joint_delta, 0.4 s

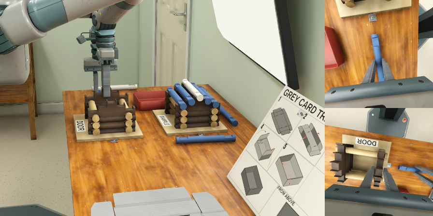R joints 116 18 -117 133 -83 61 -72, 396 -52 109, 0 0 -100, 0 100 0, 34. L joints 88 40 -105 138 76 -80 10, 398 157 18, 0 0 -100, -100 -1 0, 23. Torso joints 609. Base. Camera 218 -1682 620, 22 92 -33, 97 -22 2

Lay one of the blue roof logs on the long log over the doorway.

R540524527492568521451506 L522493519511533492513477 B500500500
